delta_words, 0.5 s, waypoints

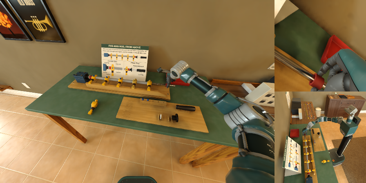R 228 456 535, 0 100 0, 18 0 98, 13, tips 15 27 124, 15 65 126, 6 44 69, -10 41 61, -21 40 56. Base. Head 0 44. Camera 529, -1 70 71, 100 1 0

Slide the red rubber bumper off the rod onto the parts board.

R right 87 up 2 near 28 tipaway 0 close 13t500504499i500496499m500500500r500500500l500500500 B500500500
